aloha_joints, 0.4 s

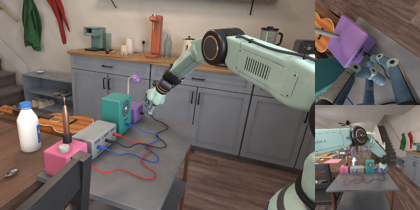R joints 52 67 50 44 34 100, 520 -589 57, 53 -20 -82, -84 -2 -54, 21, tips 0 28 102, 9 10 146, -7 11 146. Torso joints 274. Base. Camera 242 441 471, 19 -92 -34, -97 -23 6
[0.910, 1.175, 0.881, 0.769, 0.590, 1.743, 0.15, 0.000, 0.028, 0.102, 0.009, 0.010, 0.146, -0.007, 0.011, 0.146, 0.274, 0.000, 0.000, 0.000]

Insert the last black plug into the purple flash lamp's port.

[0.918, 1.167, 0.922, 0.834, 0.572, 1.669, 0.10, 0.000, 0.028, 0.102, -0.009, -0.002, 0.134, 0.008, 0.000, 0.135, 0.274, 0.000, 0.000, 0.000]
